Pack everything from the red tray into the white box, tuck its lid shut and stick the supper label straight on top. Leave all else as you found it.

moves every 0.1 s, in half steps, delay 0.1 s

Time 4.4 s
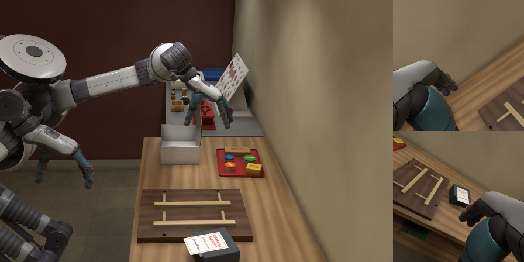C523 R414655512500600500600500495119t521486652i530630654m506630655e312673471 L516647602499600500400499504119t522514652i530370654m506370654e455630706

hold
E509501
E532504
E565509
E599513
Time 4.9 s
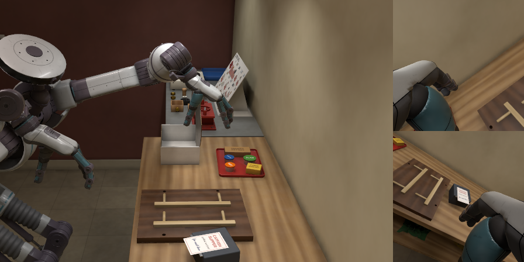C523 R414655512500600500600500495119t521486652i530630654m506630655e312673470 L516647602499600500400499504119t522514652i530370654m506370654e455630706

E624516
E637518
E636518
E620516
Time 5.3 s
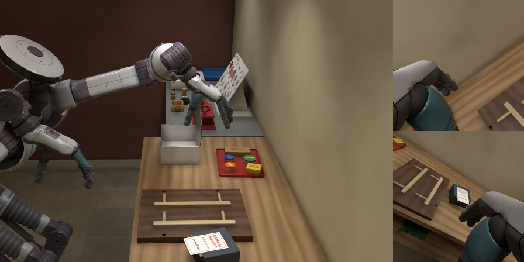C523 R414655512500600500600500495119t521486652i530630654m506630655e312673471 L516647602500600500400499504119t522514652i530370654m506370654e455630706

E592512
E556507
hold
hold
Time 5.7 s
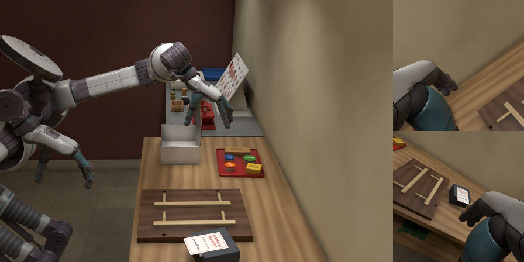C523 R414655512500600500600500495119t521486652i530630654m506630655e312673471 L516647602500600500400499504119t522514652i530370654m506370654e455630706

hold
hold
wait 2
L483500518498498499500
L464500539499496497500
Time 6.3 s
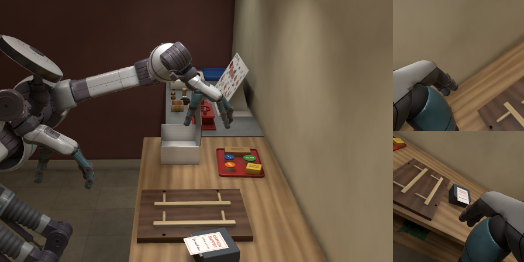C523 R414655512500600500600500495119t521486652i530630654m506630655e312673471 L516647602500600500400499504119t522514652i530370654m506370654e455630706

L449500558497496497500
L439500571497494497500
L435502578497494497500e479508587
L434504582497494497500e473504591
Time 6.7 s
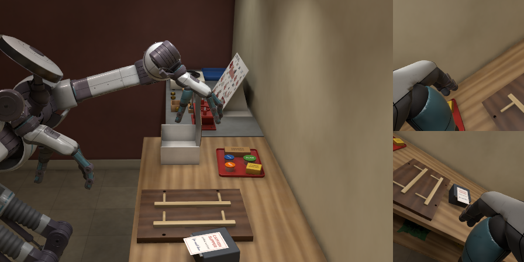C523 R414655512500600500600500495119t521486652i530630654m506630655e312673471 L505647615503600498400503500119t522514652i530370654m506370654e452633725

L433502583496492498500e463488595
L434502584496492498500e454476595
L437502588498492499500e452486595
L439502589496494498500
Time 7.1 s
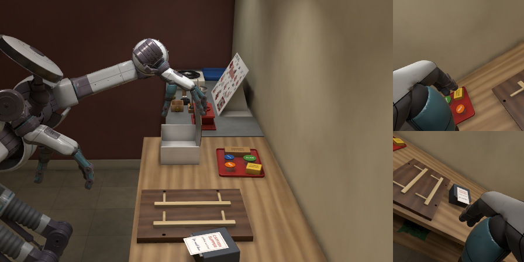C523 R414655512500600500600500495119t521486652i530630654m506630655e312673471 L493647631507600496400506495119t522514652i530370654m506370654e446631741

L443504590496492500500
L446504592496492500500
L452504594497492501500e443516586
L455506596497492501500e434512586
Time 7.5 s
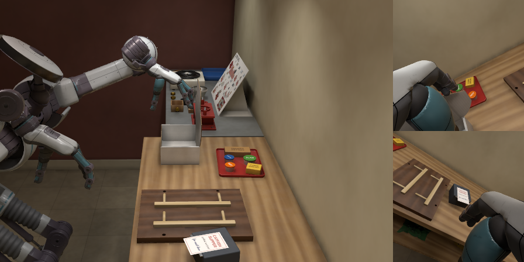C523 R414655512500600500600500495119t521486652i530630654m506630655e312673471 L481648650509599492401508489119t522514652i530370654m506370654e436634760

L463506600495492502500
L471506601495492502500
L484508605495490502500
L495508606494490504500e417528574
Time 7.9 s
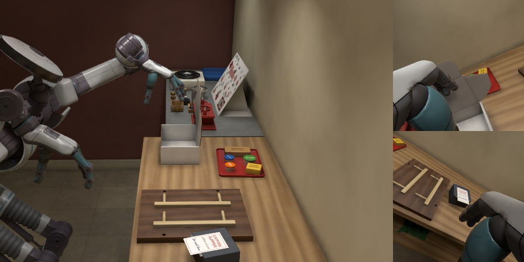C523 R414654512500600500600500495119t521486652i530630654m506630655e312673470 L473649672510599489402508483119t522514652i530370654m506370654e421639779

L501510606494492504500e413528568
L504510605495492502500e413532563
L507510604493490501500e415532555
L509508605493490501500e414524548
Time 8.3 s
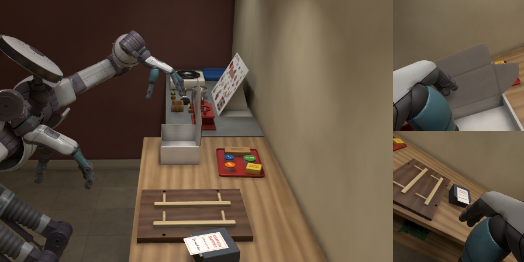C523 R414655512500600500600500495119t521486652i530630654m506630655e312673471 L473651694509598485403505476119t522514652i530370654m506370654e402646795

L509512605493490501500e417526541
L509512605494490499500e419530537
L509512605494490499500
L509510605492490498500
